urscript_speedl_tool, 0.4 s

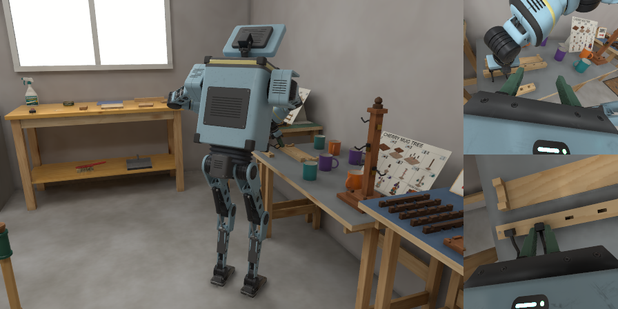R 349 661 2368, 44 88 15, 31 0 -95, 17. L 125 459 2256, 93 31 -21, -22 -1 -97, 66. Base. Camera 706, 0 29 96, 100 0 0

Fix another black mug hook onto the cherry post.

speedl(in_tool([0.055, -0.001, -0.104, 0.00, 0.00, 0.00]), a=5) # right
rq_move(255) # right
speedl(in_tool([0.000, 0.000, 0.000, 0.00, 0.00, 0.00]), a=5) # left
rq_move(102) # left
set_base([0.000, 0.000, 0.000])
